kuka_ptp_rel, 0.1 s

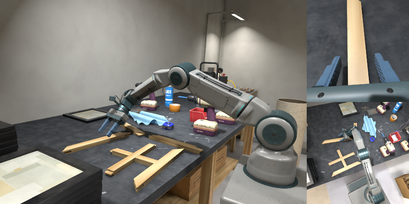R joints 3 61 -13 59 -117 -71 -115, 764 50 46, 18 71 -69, 97 -23 2, 58. Torso joints 555. Base. Camera 60 787 402, 50 -84 -20, -86 -52 3

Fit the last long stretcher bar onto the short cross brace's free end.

PTP_REL {A1 -0.17, A2 0.07, A3 -0.11, A4 0.87, A5 0.23, A6 0.95, A7 -0.38}
